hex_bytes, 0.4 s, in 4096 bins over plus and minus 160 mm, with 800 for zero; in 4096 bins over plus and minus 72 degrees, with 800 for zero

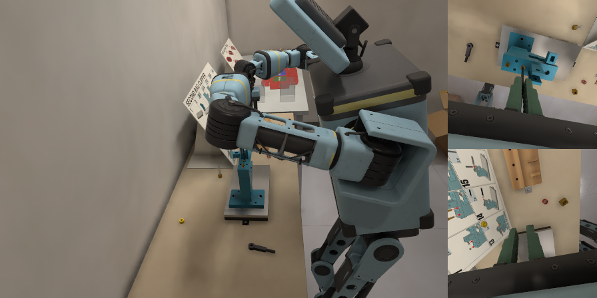R 40 630 1317, 0 100 0, 99 0 -15, 16. L 4 568 982, 2 100 0, 13 0 99, 5. Base. Camera 851, -6 52 86, 99 11 0

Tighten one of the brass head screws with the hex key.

800800800800800800DBB7FD7FB78A8027FE74EFF4800800800
